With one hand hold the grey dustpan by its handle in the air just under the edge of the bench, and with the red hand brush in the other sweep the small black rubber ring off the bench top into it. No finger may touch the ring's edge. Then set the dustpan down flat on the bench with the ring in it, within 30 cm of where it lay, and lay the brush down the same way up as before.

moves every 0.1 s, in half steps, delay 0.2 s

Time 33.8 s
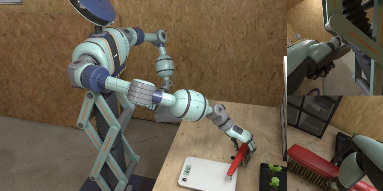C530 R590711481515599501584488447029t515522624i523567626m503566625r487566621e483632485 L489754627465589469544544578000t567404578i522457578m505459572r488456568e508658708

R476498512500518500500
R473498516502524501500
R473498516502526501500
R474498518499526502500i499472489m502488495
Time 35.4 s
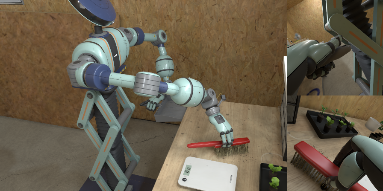C530 R574711499512599493528490405029t517522624i517568625m504566625r487563620e491628496 L489754627465589469544544578000t567404578i522457578m505459572r488456568e508658708

R476496574502514501500i490481492r500491497
R477496577502510501500t509547480
R479496577502506501500i494479491
R481496578502504501500t509546480i496476490r501492497
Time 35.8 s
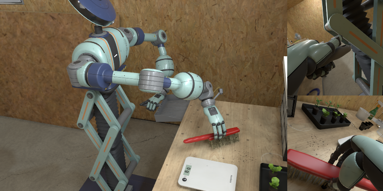C530 R570711514511599493516491402029t510521624i525565625m504567625r487568622e495629504 L489754627465589469544544578000t567404578i522457578m505459572r488456568e508658708

R482496576
R482496576
R482496576502500501500
R484498576502498501500
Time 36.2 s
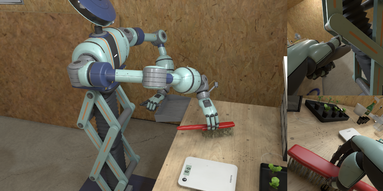C530 R567711531511599493513492401030t513522624i525566626m504567625r487567621e498630513 L489754627465589469544544578000t567404578i522457578m505459572r488456568e508658708

R484498576502496501500t508545479i495474489r501494498
R481498578502494501500
R479498577502492501500
R480496575502490501500
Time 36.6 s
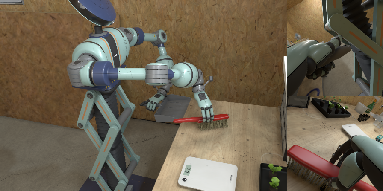C530 R564711548511599495515493401030t514522624i524567626m504567625r488566621e500631523 L489754627465589469544544578000t567404578i522457578m505459572r488456568e508658708

R480496575502486501500
R480496575502482501500t506544480i497471488m501487495r500495499
R477496570502478501500
R476496566502476501500
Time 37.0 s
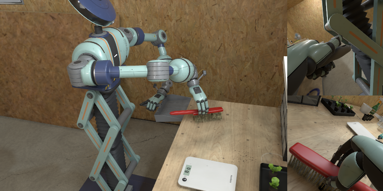C530 R560711565511599497524494403029t516523624i524568626m504567625r488566621e501632532 L489754627465589469544544578000t567404578i522457578m505459572r488456568e508658708

R479496556500474500500
R479496546500474500500
R479496538502474501500i488473488m499488495r501493498
R481496532502474501500
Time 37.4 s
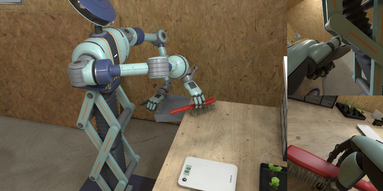C530 R557711578511599499542495409029t516521624i532564625m506566625r488567621e501631537 L489754627465589469544544578000t567404578i522457578m505459572r488456568e508658708

R480496528500472500500t507546479
R479498525501472498500i496472488
R477500525502474501500
R477500523502474501500
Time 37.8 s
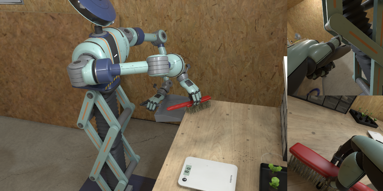C530 R553711585511599502559495420029t517522624i522567625m504565625r488564620e501628537 L489754627465589469543544578000t567404578i522457578m505459572r488456568e508658708

R479498523502474501500i493471487
R478498521500474500500
R478498521500474500500
R478498519500476500500
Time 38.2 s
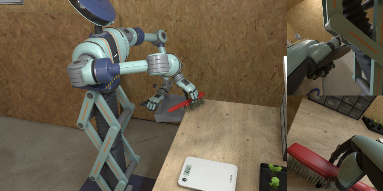C530 R549711591510599505574496433029t518521624i527566625m505565625r488565621e501627536 L489754627465589469544544578000t567404578i522457578m505459572r488456568e508658708

R481498516500482500500
R487496511502488501500
hold
hold
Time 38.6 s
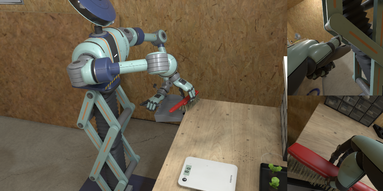C530 R546711594509599506584496446029t518521624i527566625m505565625r488565621e501625535 L489754627465589469544544578000t567404578i522457578m505459572r488456568e508658708

R496482499e501514488 L486488505500500500500
R497464495500502500500e500520469 L473480509501500504500
R497456474500510500500e498528452 L463476513502500507500
R498456452500520500500e496530445 L461474514504500507500
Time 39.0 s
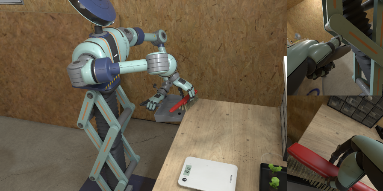C530 R546709594509599507584496447029t518521624i527566625m505565625r488565621e501626532 L487753628464588470543545579000t567404578i522457578m505459572r488456568e507657709

R500472430500528500500e492552436 L461470514504500507500
R502488414500534500500e489544433 L461464514502500509500
R500498407500536500500 L468454510502500507500
R501496409500538500500 L477446508501500502500
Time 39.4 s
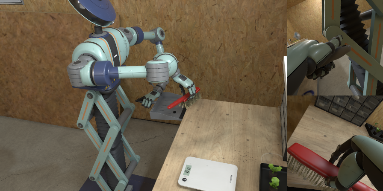C530 R546702582509599505574497433029t518521624i527566625m505565625r488565621e499634519 L479747631457586472539545580000t567404578i522457578m505459572r488457568e504653713

R499498411500536500500 L486438507500500500500
R499494411498536499500 L493430502
R499494411498536499500 L498428499
R501494411500536500500 L501430496
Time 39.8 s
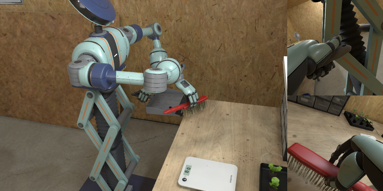C530 R547702562511599503553497416029t518521624i527566625m505565625r488565621e496634508 L475735633454585473537546581000t567404578i522457578m505459572r488457568e497645718

R501496409500536500500 L521442485
R501496409500536500500 L541460472r500500496
R501496411500538500500e485496469 L556478459
R501496411499538502500e487472478 L564492455
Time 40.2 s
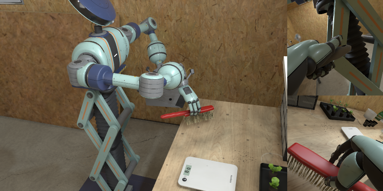C530 R547701541511599500528496404029t518521624i527566625m505565625r488565621e491634497 L479722630454585473537546581000t567404578i522457578m505459572r488457568e494641721

R503496410499536502500e490468485 L564498453e572524449
R503492410498536499500e488486482 L564496455r500500495e570516446
R499492411499536498500 L564494455499500498500e566514445
R498498413500536500500 L562496452e565516441
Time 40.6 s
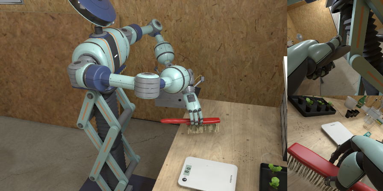C530 R549701521510599497501497400029t518521624i527566625m505565625r488565621e488628491 L493720620453584474538546580000t567404578i522457578m505459572r488457568e506644713

R499512425500530500500 L562498452
R498526444500522500500 L564498455
R498532470498512499500 L566496455501498498500
R496528491t504546480i493470487m501489496 L564496455
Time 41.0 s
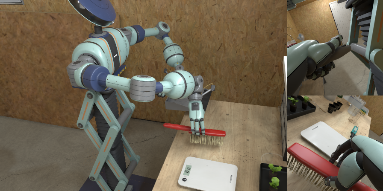C530 R549703503509599494476497403029t518521624i527566625m505565625r488565621e484630486 L507720610453584474537546580000t567404578i522457578m505459572r488457567e516647703

R496514501 L564496455
R495502503 L564496455
Rt504546479i497471487m500490496 L564496453
L564496455
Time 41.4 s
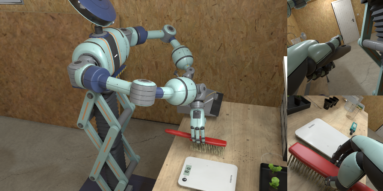C530 R549708501509599493473496404029t518522624i523567626m505565625r488564621e485633486 L522719599452584474537546581000t567404578i522457578m505459572r488457567e525649692

Ri500472489r501497500 L562494454
Rt503546480i504474491m501489496 L562496454
Ri503473490r500499500 L559500458
Ri500471488m500489496r500497499 L553504463501500498500
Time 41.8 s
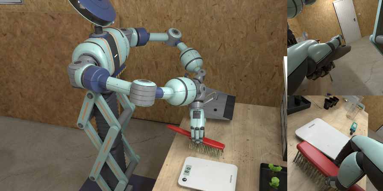C530 R549709501509599493473496404029t518522624i520568626m505565625r489562621e485633486 L536719589452584474537546581000t567404578i522457578m505459572r488457567e532651679

L536514474502500501500
Ri498469487 L516520486501498502500
Ri492470486 L503514497
hold
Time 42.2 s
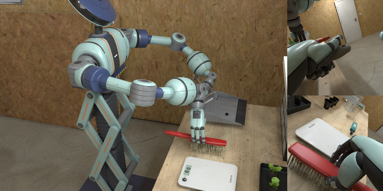C530 R549709501509599493473496404029t516521624i528566625m506566625r489566622e485633486 L547722582450583475536546581000t567404578i522457578m505459572r488457567e535655667

Ri500472488
hold
Rt506546479i497471487
R499500502502496501500i492471487r500493498 L496500501499502496500
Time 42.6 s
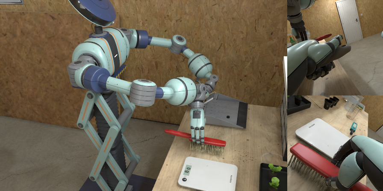C530 R549708501509599493473496404029t515521624i526566625m505566625r489566622e485633486 L547723581450582474535546582000t567404578i522457578m505459572r488457567e535656667

R501504502502494501500 L496504501
R500504500500496500500i500473489 L495504503501502498500
R496504501500498500500 L495504503
R496504501 L496504501
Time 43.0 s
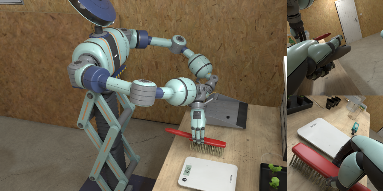C530 R550710501509599494476497403029t516522625i518567625m505565625r489563621e485633487 L547724581450583475536546581000t567404578i522457578m505459572r488457567e535656666

R496504501 L496504501
R495504503 L496504501
R495504503 L495504503
R496496501 L496494501
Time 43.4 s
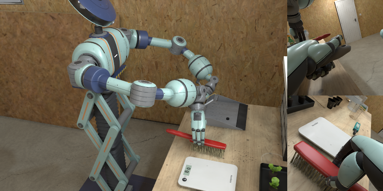C530 R550711501509599494476497403029t517522624i518567625m505565625r489563621e485634487 L547726581449583475536546581000t567404578i522457578m505459572r488457567e535658665

hold
hold
Rt502545479
hold
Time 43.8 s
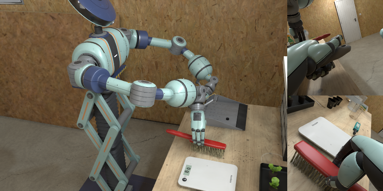C530 R550711501509599494476497403029t517522624i518567625m505565625r489562621e485634487 L547726581449583476536546581000t567404578i522457578m505459572r488457567e535657665

hold
R495496503 L497496503
L499500504
L499502504
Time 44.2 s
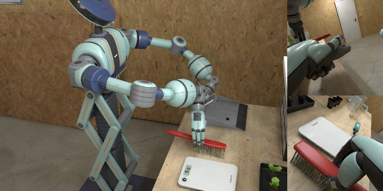C530 R550711501509599494476497403029t517522624i518567625m505565625r489563621e485634487 L547726581449583475536546581000t567404578i522457578m505459572r488457567e535657665

L497504503497500497500
R496496501 L495494503499500498500
R496496501 L495494503i500501495
hold
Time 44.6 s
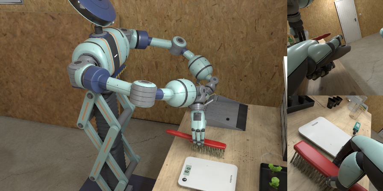C530 R550711501509599494476497403029t517522624i518567625m505565625r489563621e485634487 L547727582450583475536546581000t566404578i522457578m505459572r488457568e535657665

Rt501545479m500489495r500498500
hold
hold
R496498501t501531490i502481494m501492497r500497499 L496496501498500499500i500501496m500500496r500500497
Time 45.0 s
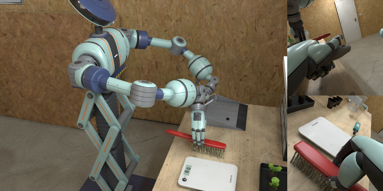C530 R550711501509599494476497403029t516522624i518567625m504566625r489563621e485634487 L547726582449583475536546581000t567404578i522457578m505459572r488458567e535658665

Rt501508499i501495499m500498499r500499500 Li500495508m500495511r500497511
Rt501500500i499500500m501500500r500500499 Li501476523m500477530r500483527
Rt501500500i499501500m500501500 L497498503i501468524m500461536r499471534
Rt501500500i499501500r500501500 Li501473516m500467525r499468526
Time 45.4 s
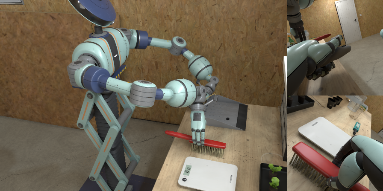C530 R550711501509599494476497403032t515521625i519568625m504566625r488564622e485634487 L547726581449582475535547581000t566404579i522455583m505457578r488457574e535658665

Ri500501500m500501500r500502500 Li501486506
Rt500498499i499503500m500504500r500504500 L496500501t499500500i501492502m500490502r499490503
Rt500495499i501508500m500507500r500509500 Lm500494501
Rt500494500i501510500m500509500r500512500
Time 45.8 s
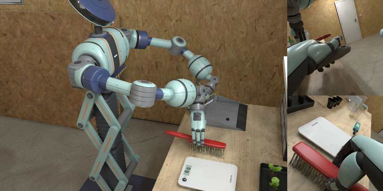C530 R550711501509599494476497403035t516519625i517570626m504568625r488566621e485634487 L547726582449582475536547581000t565404579i523424605m505421610r487423606e535658665

Rt500493500i503510500m500510500r499513500 Lt500501501
Rt499496500
Rt499499500i502502500
Ri501499500
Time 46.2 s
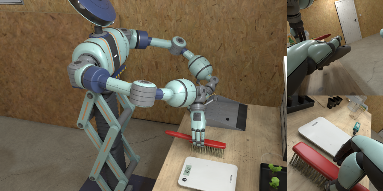C530 R550711501509599494476497403053t516512624i519581626m504579625r488579621e485634487 L547726582449582475536547581000t564404579i523420605m505416611r487422606e535658665

hold
hold
Lt501500501
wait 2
Lt500501501
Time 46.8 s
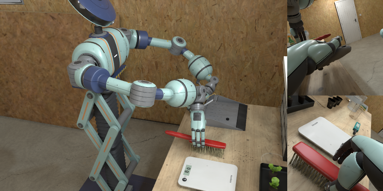C530 R550711501509599494476497403054t515512624i521581626m504581625r487582621e485634487 L547726582449582475536547581000t566405580i523420605m505416611r487422606e535658665

R496496501 L498498501
R496486501 L500486500
R498472501 L503470497t501501500
R497458503 L508454494t499499499
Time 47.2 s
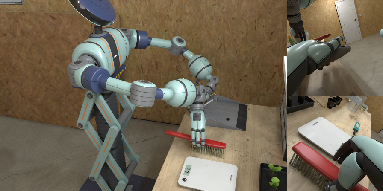C530 R550710501509599494476497403054t515512624i521581626m504581625r487582621e485633486 L548725582449582475536547581000t566405581i523420605m505416611r487422606e535657665

R496444501 L512444493
R496432501 L515436492
R496428501e502460509 L510432492
R496430501e506452516 L505426495
